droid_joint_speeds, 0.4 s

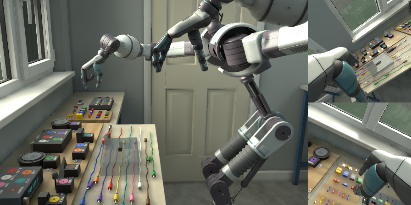R joints 109 42 -73 106 60 -78 64, 785 -82 175, -9 16 -98, 100 3 -9, 22, tips 21 29 153, 23 87 155, 8 55 93. L joints 102 131 -53 128 112 -63 3, 362 582 369, 0 0 -100, -100 0 0, 119, tips 22 14 152, 30 -130 154, 6 -130 154. Torso joints 389. Base. Camera 445 1503 487, 0 -97 -25, -100 0 0

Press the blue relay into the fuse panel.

[0.26, -0.15, -0.42, -0.08, -0.11, 0.10, 0.12, 0.82, 0.000, 0.000, 0.000, 0.000, 0.000, 0.000, 0.000, 0.000, 0.000, 0.00, 0.00, 0.00, 0.00, 0.00, 0.00, 0.00, 0.00, 0.000, 0.000, 0.000, 0.000, 0.000, 0.000, 0.000, 0.000, 0.000, 0.000, 0.000, 0.000, 0.000]
